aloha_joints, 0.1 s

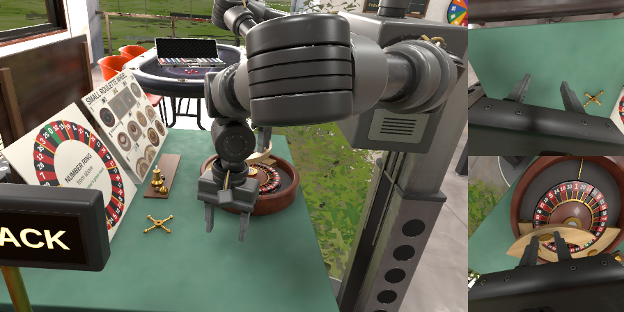R joints 102 2 -111 138 -68 -7 69, 307 -82 125, 0 0 -100, 45 89 0, 31. L joints 104 49 -120 130 -69 -5 62, 398 322 117, 0 0 -100, 96 -26 0, 60. Torso joints 752. Base. Camera 387 861 557, 1 -89 -45, -100 -4 6
[1.813, 0.863, -2.088, 2.267, -1.213, -0.088, 1.082, 0.54, 1.776, 0.038, -1.941, 2.417, -1.179, -0.127, 1.208, 0.28, 0.752, 0.000, 0.000, 0.000]

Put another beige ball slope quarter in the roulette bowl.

[1.813, 0.863, -2.088, 2.268, -1.213, -0.088, 1.082, 0.54, 1.767, -0.110, -1.898, 2.438, -1.198, -0.132, 1.069, 0.00, 0.752, 0.000, 0.000, 0.000]
